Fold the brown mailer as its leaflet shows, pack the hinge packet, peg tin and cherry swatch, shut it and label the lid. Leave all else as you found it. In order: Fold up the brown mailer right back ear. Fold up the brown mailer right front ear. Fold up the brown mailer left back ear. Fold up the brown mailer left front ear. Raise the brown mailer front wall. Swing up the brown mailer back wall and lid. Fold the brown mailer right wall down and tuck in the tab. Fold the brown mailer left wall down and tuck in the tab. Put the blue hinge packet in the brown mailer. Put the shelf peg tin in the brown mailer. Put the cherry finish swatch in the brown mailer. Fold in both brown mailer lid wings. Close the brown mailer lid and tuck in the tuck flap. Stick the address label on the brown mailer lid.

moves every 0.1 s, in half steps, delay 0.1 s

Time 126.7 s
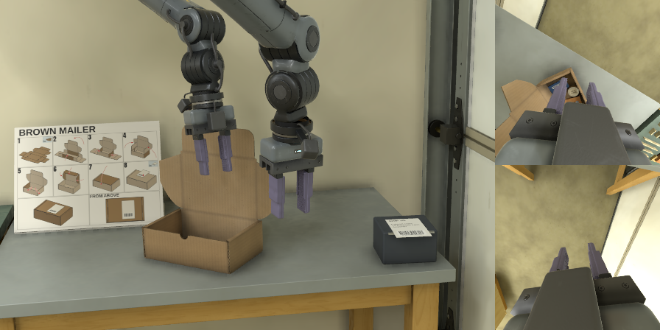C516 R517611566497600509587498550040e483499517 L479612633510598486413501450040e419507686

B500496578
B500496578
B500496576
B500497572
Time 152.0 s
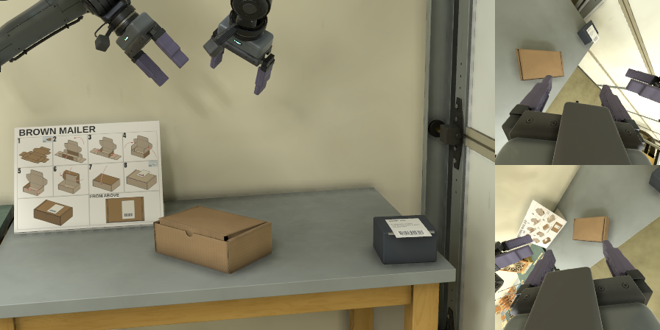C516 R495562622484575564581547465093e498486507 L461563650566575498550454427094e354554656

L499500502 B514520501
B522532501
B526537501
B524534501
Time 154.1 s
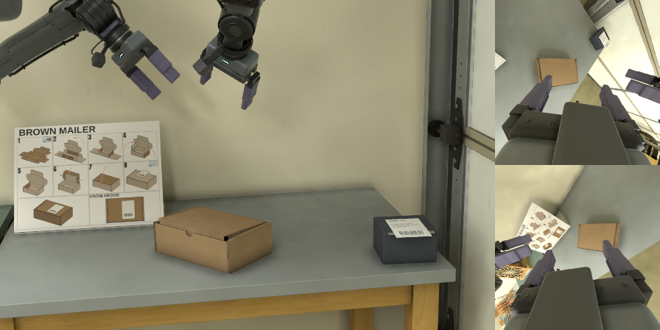C516 R488576643484575564581547466093e492500528 L454577671566575498551454427094e346568677

R500540500e500542500 L500542500e498542499
R500542500e500542500 L500542500e500542500
R500540500e500542500 L500542500e500542500
R500538500e500540500 L500538500e502540501
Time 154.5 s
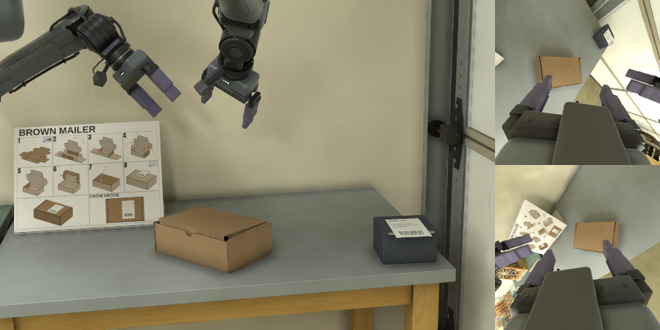C516 R488585644484575564581547466093e491509528 L454586671566575498551454427094e346577676

R500540500e500540500 L501540498e500540500
R502540501e500540500 L500540500e500540500
R500540500e500540500 L500540500e502540501
R500540500e500540500 L500540500e500540500
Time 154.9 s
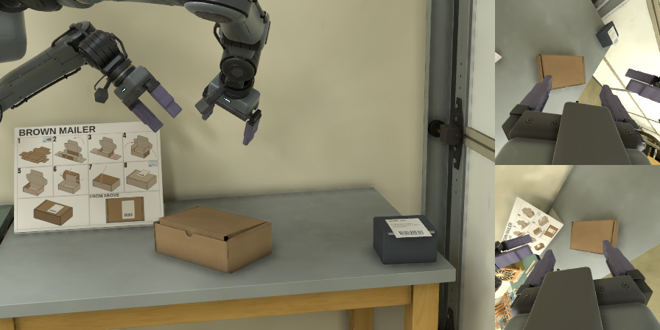C516 R488594644484575564581547466093e492518528 L453595671566575498551454427094e346586677

R500540500e500540500 L500540500e500540500
R500538500e500540500 L500538500e502540501
R500540500e500542500 L500540500e500542500
R500540500e500540500 L500540500e501542498
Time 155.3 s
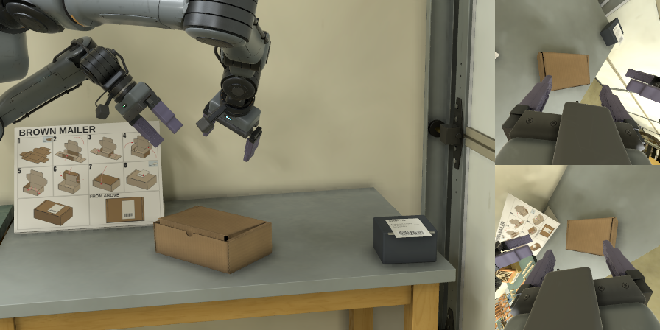C516 R488603644484575564581547466093e491527528 L454604671566575498551454427094e346595676

R500542500e500540500 L500542500e500542500
R500542500e500542500 L500542500e500542500
R500542500e500542500 L500542500e500542500
R500540500e500542500 L500542500e500542500
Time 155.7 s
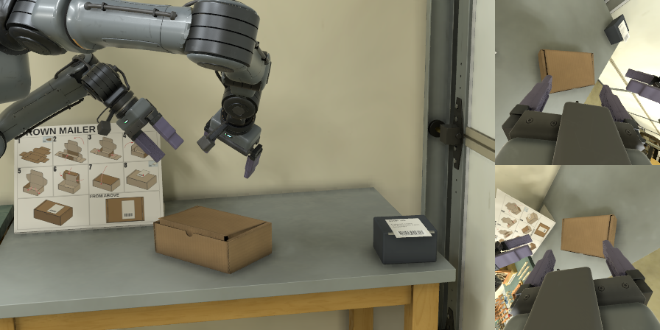C516 R488612644484575564581547466093e492536528 L454613671566575498551454427094e346604676

R500542500e500542500 L500542500e500542500
R500542500e500542500 L500540500e502542501
R500542500e500542500 L500542500e500542500
R500542500e500542500 L500542500e500542500
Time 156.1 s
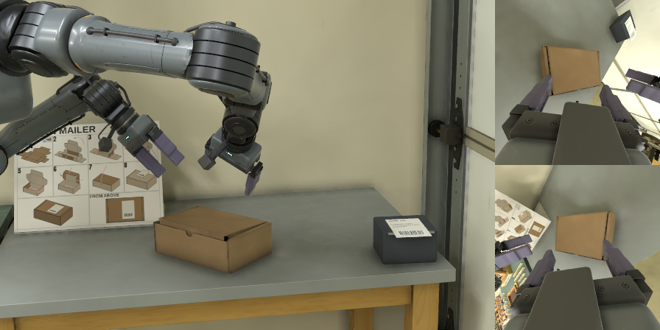C516 R488621644484575564581547466093e492545528 L454622671566575498551454427094e346613676

R500542500e500542500 L500542500e500542500
R500540500e500542500 L500540500e500542500
R500536500e499540497 L500536500e504538500
R500530500e499536497 L500528500e510536502
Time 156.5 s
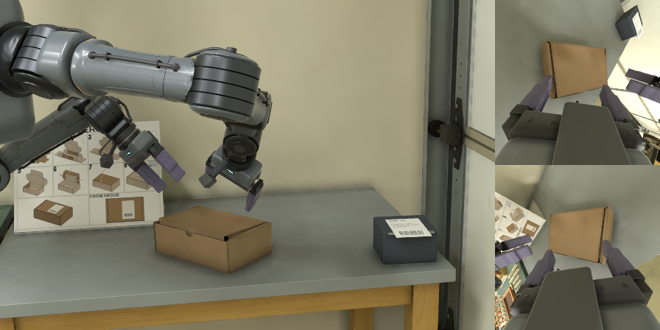C516 R488630644484575564581547466093e491555528 L454631671566575498551454427094e346622676

R500520500e499526497 L500520500e508526501
R500510500e498514499 L500512500e504514502
hold
hold
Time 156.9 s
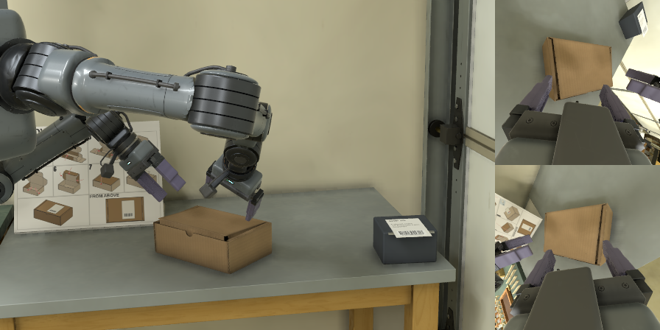C516 R488634643484575564581547466093e491558528 L454635671566575498551454427094e347626677

hold
hold
hold
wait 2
R498536499 L501532498
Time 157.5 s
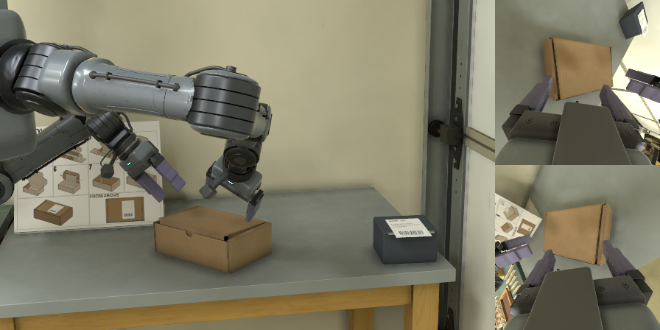C516 R488634644484575564581547466093e491558528 L453635671566575498551454427094e347626677

R494568498500498500500 L501562494498500499500
R492572499 L497568492
R495558502 L500556496
R495538507 L508538497
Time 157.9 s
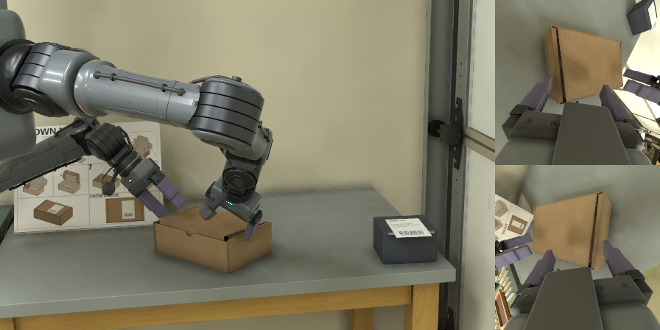C516 R486648643483575564582547467093e493563531 L454648670566575498551453428094e338629676

R492520508 L509522493
R491508507 L510510491
R491502505 L508502492
R496500505 L506498496
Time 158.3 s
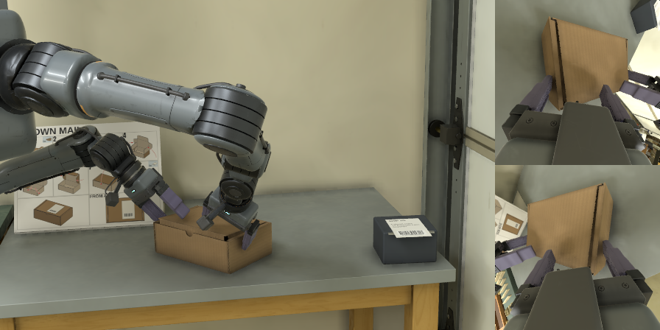C516 R485651645484575564582547466094e493565533 L456651668566575498551453428094e338629676

hold
hold
hold
R494498504 L503500497
R493498506 L506498496
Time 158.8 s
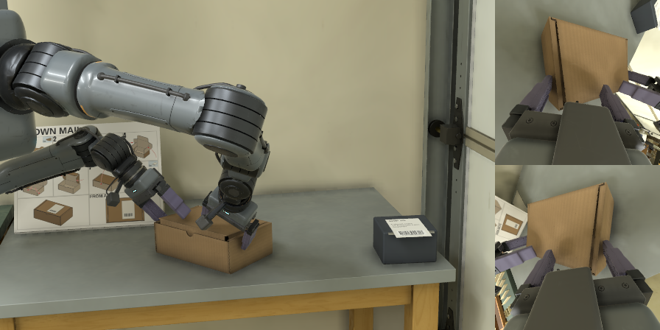C516 R485651645484575564582546466094e493565533 L456651668566575498551454428094e338629676

R496494509496498505500 L510492498495500502500
R499486513492498509500 L512486503489502506500
R505478519485498515500 L518478510483502510500
R509472525481498520500 L522472514477502514500e583462514
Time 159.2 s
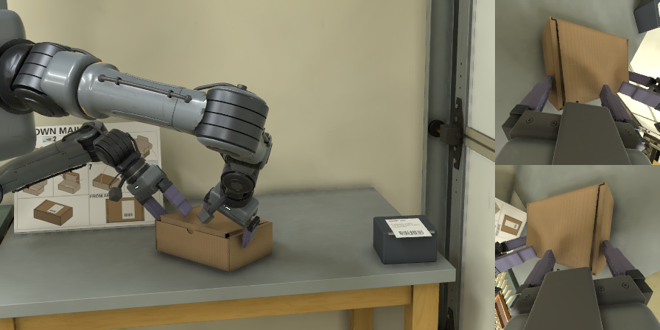C516 R486649646480579558579547462094e495566536 L457649670561579493554452431094e346628673

R513468531476498525500 L526466515471502518500e580430569
R514468534474498526500 L526466520470502520500e564400610
R512470538474498526500 L525468524469502522500e555390606
R512472538474498526500 L524472525468502523500e551392578
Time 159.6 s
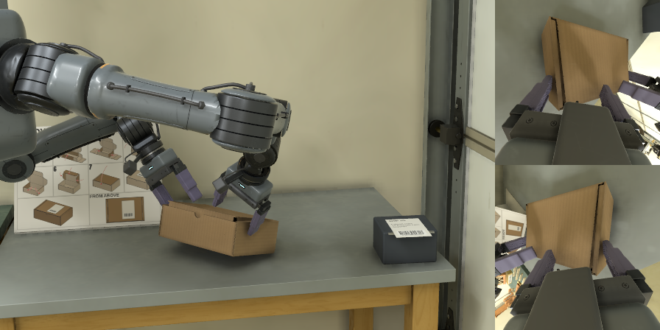C516 R490643652467585541571551451094e499569552 L462643675548585477562449441094e361609692

R515474537474498526500 L527474524467500521500e555394554
R517478537474500526500e509486612 L530476526468500519500e556398532
R516482535476500525500e503476610 L529480523471500518500e560402512
R513484531481498520500e497472603 L526484520476500516500e561408495
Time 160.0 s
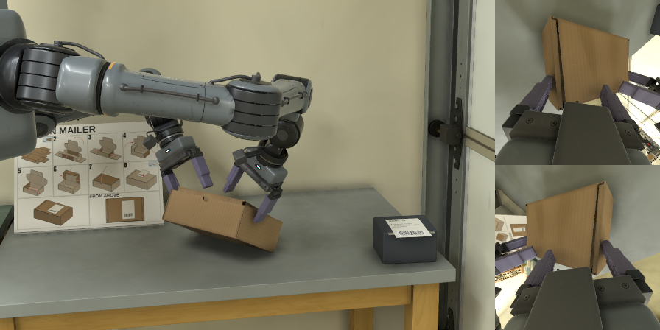C516 R495638658452585523562551440094e501566575 L466639681533585458571449452094e373586700

R507490525487498514500e493476577 L521488511483500510500e549430486
R503492519493500510500e494484550 L515492506488500503500e532456485
L510494498
hold
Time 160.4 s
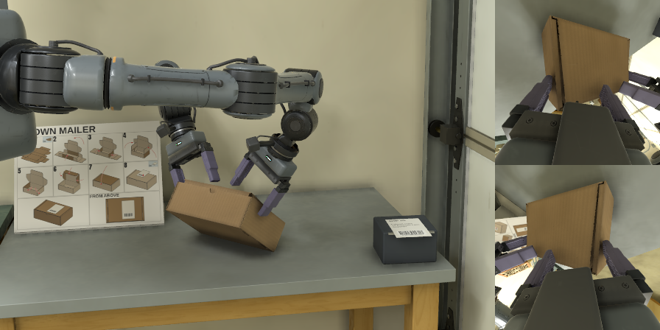C516 R497637661447583516559550437094e500562587 L468637684527583451574450456094e381575698

R494498504501500503500
hold
R495498507
hold
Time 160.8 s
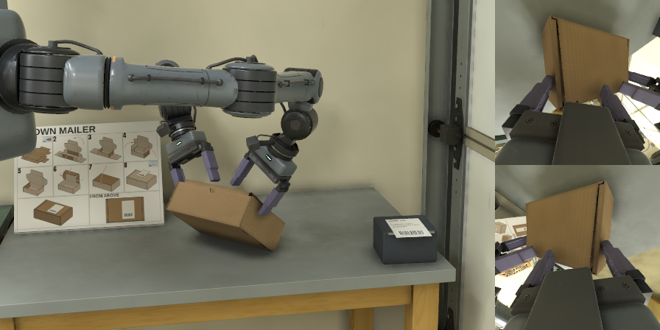C516 R497637661447583516559550436094e500562587 L469637684527583451574450456094e381575698

L505498493499498497500
R490502498510500498500 L503500488505500493500
R482504490516500494500 L495504481510500487500
R474510478523500488500e510508404 L487508469517500481500e431564534
R470512474529500482500 L481512464523500477500
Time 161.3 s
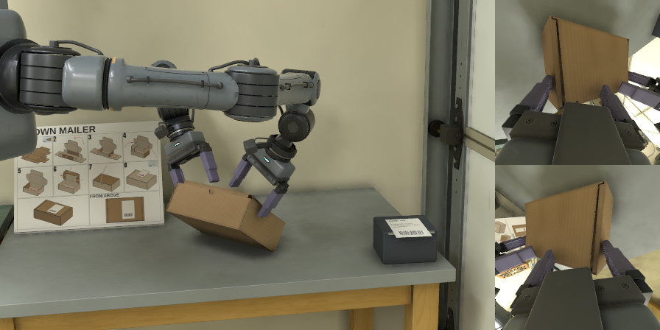C516 R496638659451585521562551440094e502564575 L467638682532585457572449453094e372584703

R470516474530500480500 L480514461526500474500
R470518474530500480500 L479518463526500474500
R471520477533500479500 L482520466524500473500
R471522477533500479500 L484522467524500473500
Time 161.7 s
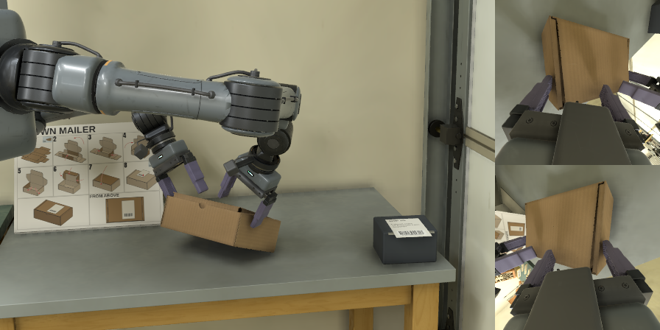C516 R490642653466585539571551451094e500565552 L462642676546585475563449441094e358596706

R473522478530498480500 L484524467526500474500
R475522483529498484500 L487522470524500475500
R479522487525498487500 L491520475519500480500
R481518490523498488500 L492518479516502483500
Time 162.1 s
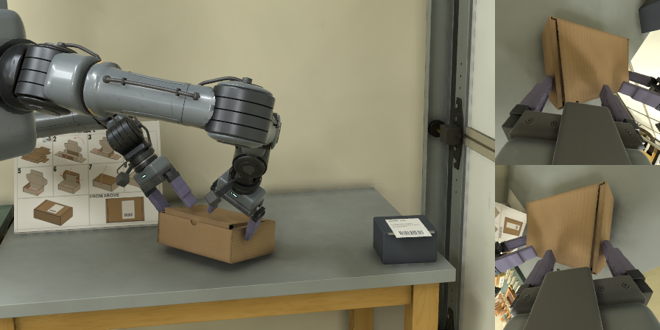C516 R486648647479580556578548461094e495564538 L458648671560580492555452432094e347604705

R484512496517500492500 L496512483511502485500
R487508499510500496500 L497508488507500490500
R496502500507498499500 L498502495
R501502498 L498500499499502497500
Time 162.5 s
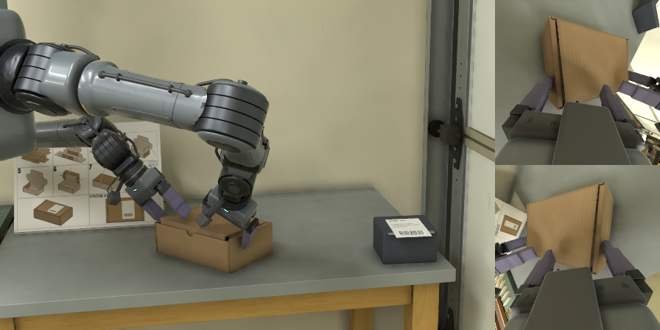C516 R485650645485576563582546465094e494564534 L456650668565576499552454428094e342607705

R505502493 L492500503
R508502491 L488498508e485494511
R507508494 L490486509
R504516500 L492470508
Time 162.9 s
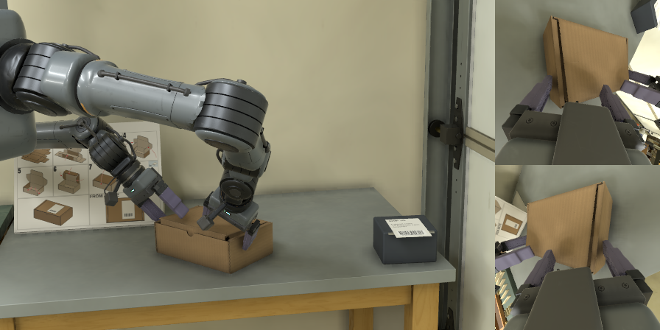C516 R486651644484575564582547466093e493564533 L454650669566575498551453428094e340606706

R502520501 L495456507
R500520500 L495452507
R500518500 L497466503
R500514500
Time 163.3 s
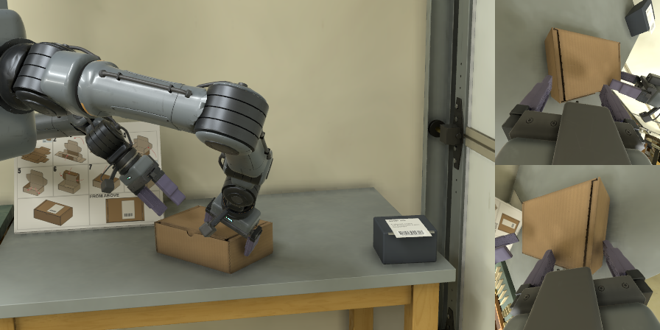C516 R486655644483575564582547466093e494565534 L453641671566575498551453428094e341603708

hold
hold
hold
R504488500 L514488508516524498460
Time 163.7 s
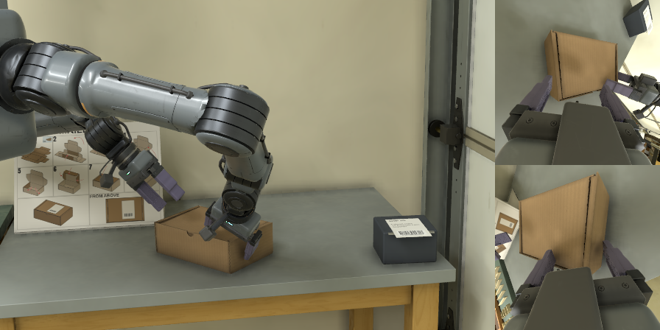C516 R486656644483575564581547466094e494566534 L453640671566575498551453428094e341603708

R511468500 L527474514534548497460e524454525
R519442497 L532468518540556498460
R526424485501498494460 L532472518538556499500
R552428465503488468460 L533480519538556499500
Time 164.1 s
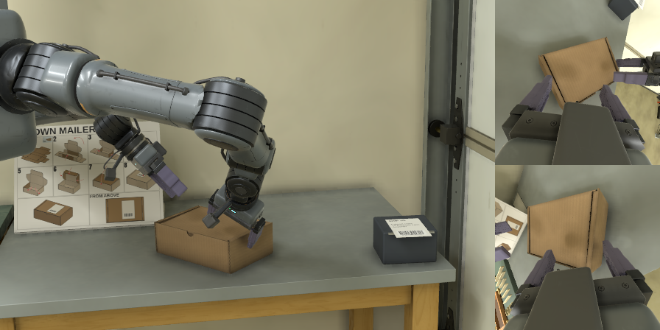C516 R490645643485575564583545467093e492560530 L459635674565575492516476404084e347593713

R580444454504476439460 L535488519538556499460
R603466452505470426500 L536498522539556499460
R615484460504470424460 L536508522540556498460
R619498466505470422462 L534514521538556497460
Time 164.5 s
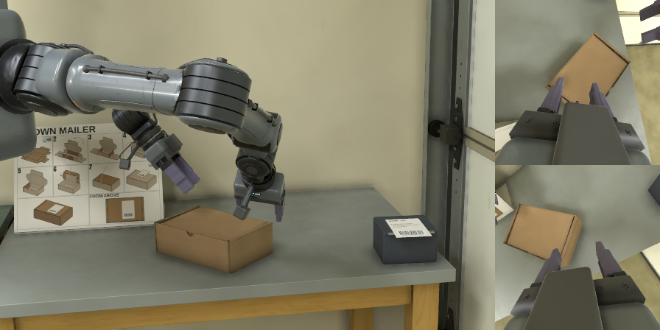C516 R511636633510574566599499486054e487553520 L467634679562578487474505404037e355584714

R620502468507470423500 L530518521536552498463e533462499
R620502468507472423500 L519512512522532499500
R620502468505472422500
R617502469505470422500 L500502500502502501500
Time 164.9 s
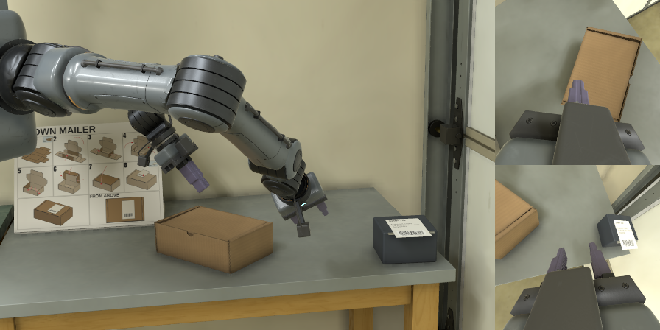C516 R537637626534558574582444507031e486553519 L471636681559579485451521415000e359579714

R615500470507470423500
R615498470507470423500
R609500473506472424500
R593500476506476435500e526560557
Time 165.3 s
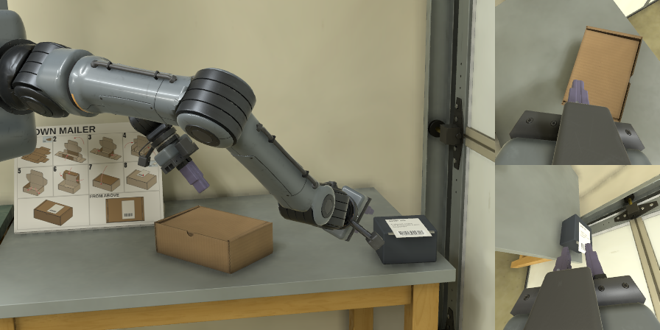C516 R562636619542532585536408517030e490562525 L472637681559579486451521416000e359579714

R576500480506480446500e522564561
R566496487503482451500e514576560
R540504489503488468500
R513504495
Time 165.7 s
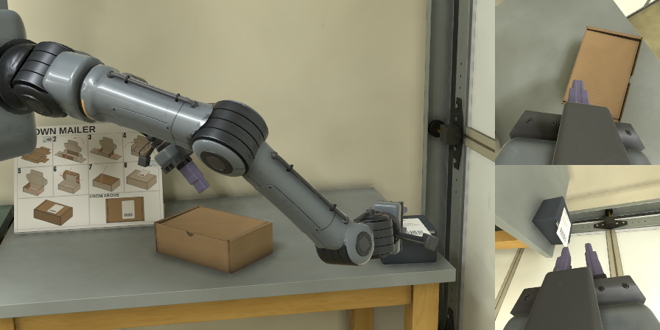C516 R576636616538516591500402517030e493576537 L472637682559579486451521416000e359579714

L498500499
hold
hold
hold
hold
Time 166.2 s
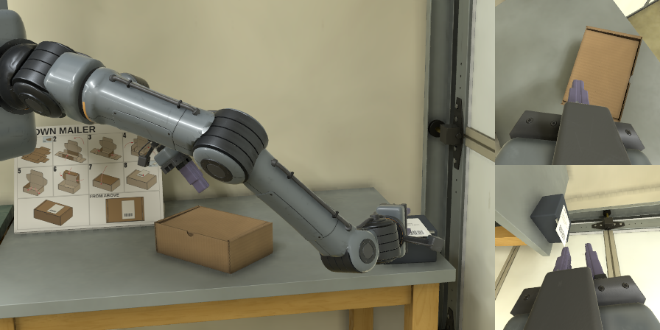C516 R576636616538515591499401517030e493576538 L471637682559579486451521416000e359579714

R502500501
hold
hold
R499500502
hold
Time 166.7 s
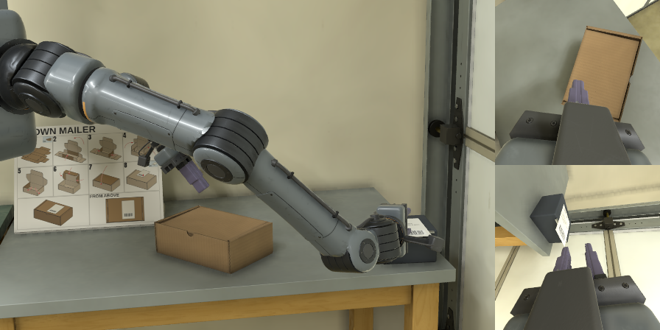C516 R576636616538515591499401517030e493576538 L471637682559579486451521416000e359579714

hold
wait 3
R508526517
R516552533
R518560545
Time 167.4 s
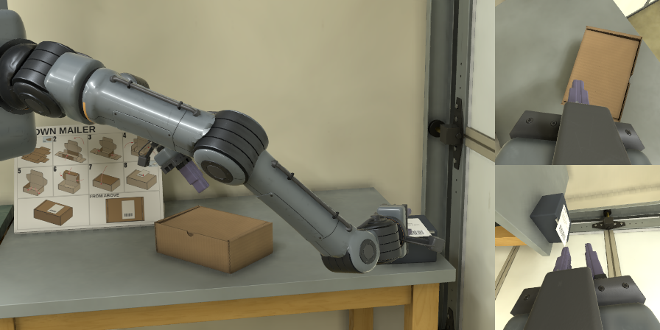C516 R578640618538515591499401517030e493583544 L472637681559579486451521416000e359579714

R522556546
R526540552498502499500
R528524557
R525510548
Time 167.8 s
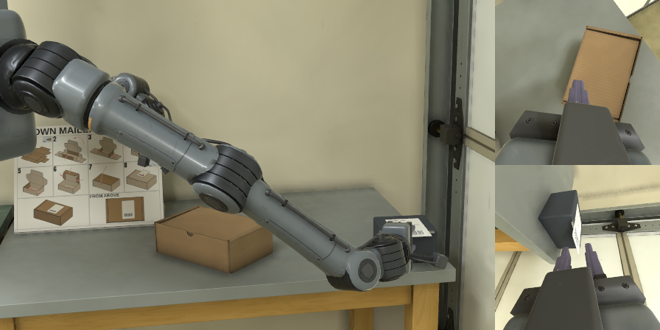C516 R582650629538516591499402517030e489599565 L471637682559579486451521416000e359579714

R515506532
hold
hold
hold
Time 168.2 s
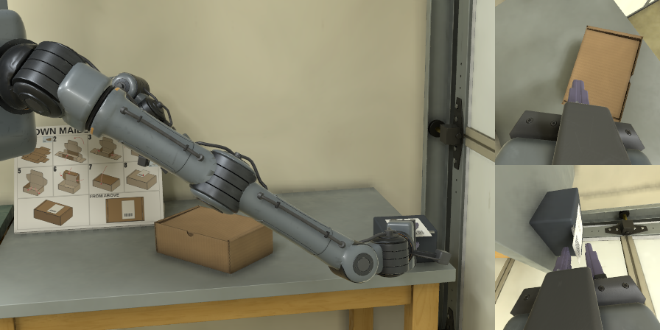C516 R585651635539516591499402517030e488601572 L471637682559579486451521416000e359579714

R501500503500500500470
hold
hold
hold
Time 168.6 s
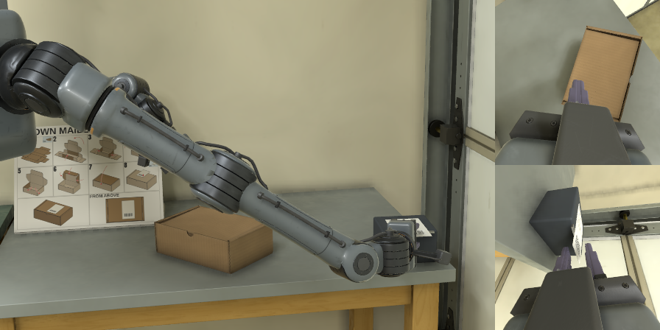C516 R585651635539516591499402517030e488601572 L471636682559579486451521416000e359579714

hold
hold
hold
hold
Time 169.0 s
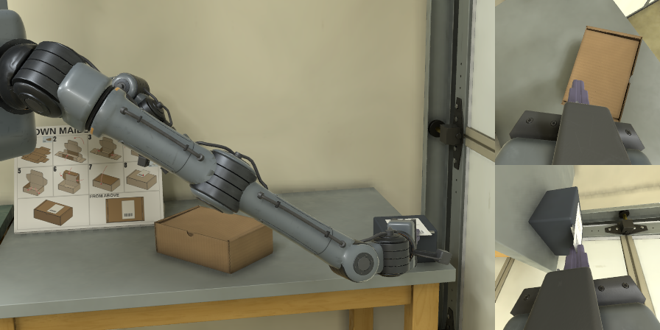C516 R585650635539515591499401517000e488600572 L471636682559579486451521416000e359579714

hold
R499500497
R499488497e511484468
R497470492e524458434
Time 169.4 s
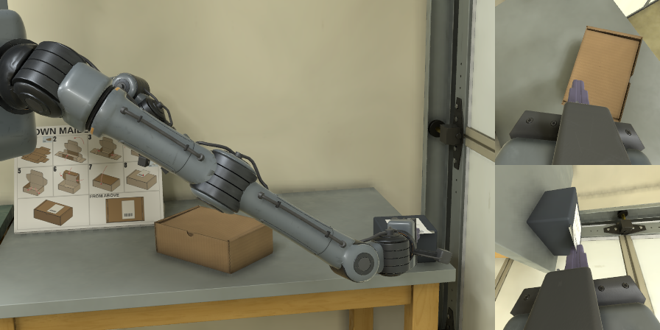C516 R585650635539515591499401517000e489599569 L471637682559579486451521416000e359579714

R495454487e532432414
R491434475
R489424474
R493450482
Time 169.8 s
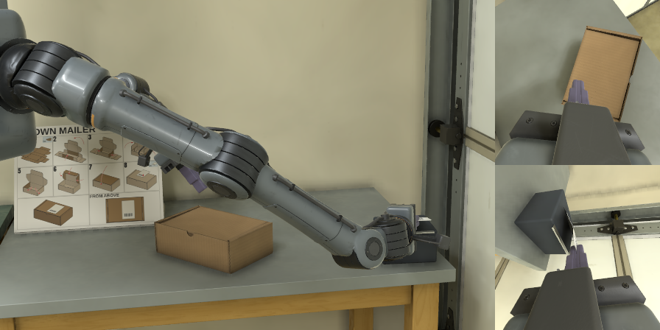C516 R584638631539516591499402517000e495581550 L471636682559579486451521416000e359579714

R495482496
hold
hold
hold
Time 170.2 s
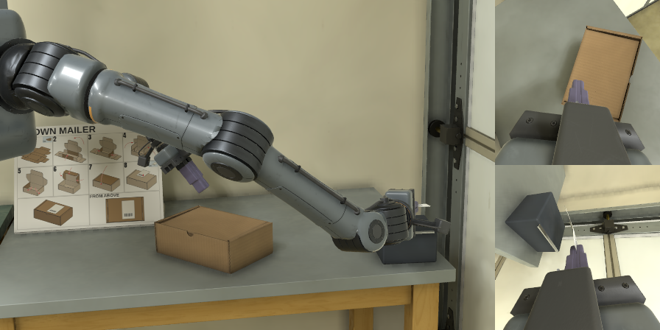C516 R583634630539516591499402517000e495579548 L471637682559579486451521416000e359579714

hold
R501500498
hold
hold
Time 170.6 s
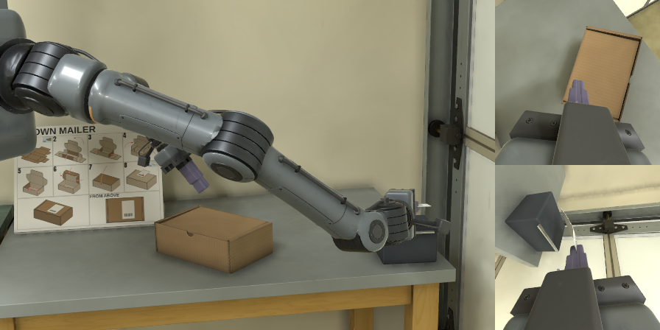C516 R583634630539516591499402518000e495579548 L471637682559579486451521416000e359579714

hold
R480476491500506500500
R458456480499514502500
R437462484497516501500
